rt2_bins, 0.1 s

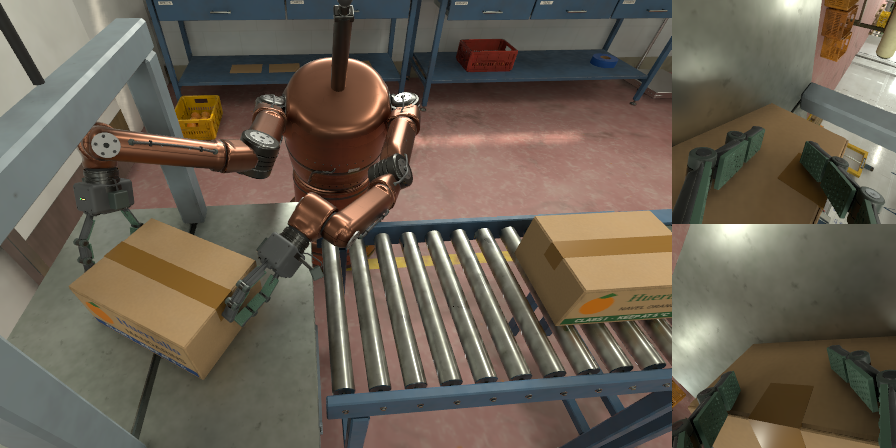R 824 -559 101, 46 -6 -89, -78 45 -44, 103. L 982 -273 91, 64 -64 -43, 38 -23 90, 72. Camera 1382 -110 740, -71 7 -71, 8 100 1

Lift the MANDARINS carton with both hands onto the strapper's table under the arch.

0 126 124 128 127 128 126 54 131 133 127 128 128 129 94
